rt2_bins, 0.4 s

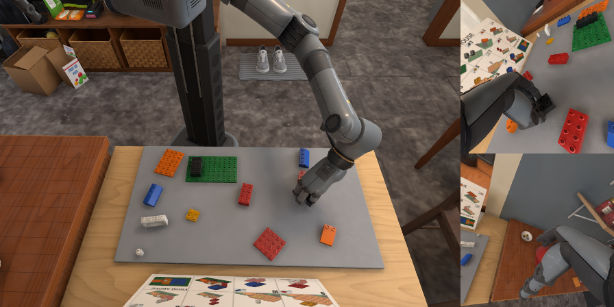R 526 43 475, 0 0 -100, 100 0 0, 96, tips 17 -13 122, 29 106 123, 6 107 125, -18 107 121. L 364 659 56, 0 0 -100, -90 43 0, 25, tips 16 -26 123, 25 -68 125, 6 -68 124, -13 -42 57. Base. Camera 768 633 743, -51 -27 -81, -45 89 -2

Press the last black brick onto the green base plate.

0 128 128 128 128 128 128 0 128 128 128 128 128 128 128 128 128 128 128 128 132 62 139 126 127 87 227 129 129 129 128 127 128 128 128 128 128 127 127 128 128 128
